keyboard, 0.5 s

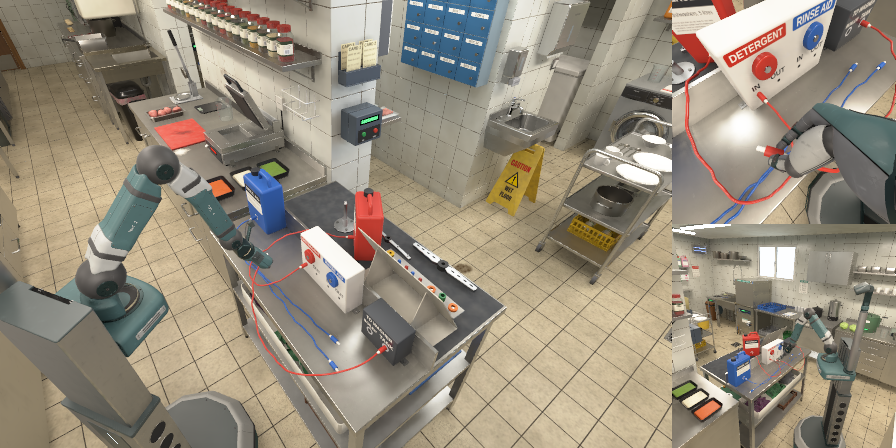R -274 1000 988, -15 74 66, 79 49 -37, 3, tips 17 34 124, 16 59 125, 7 45 63. Base. Camera 1138, 0 64 77, 100 -1 0

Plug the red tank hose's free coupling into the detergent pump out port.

> d61 f10 s39 i2 e19 j6 x3
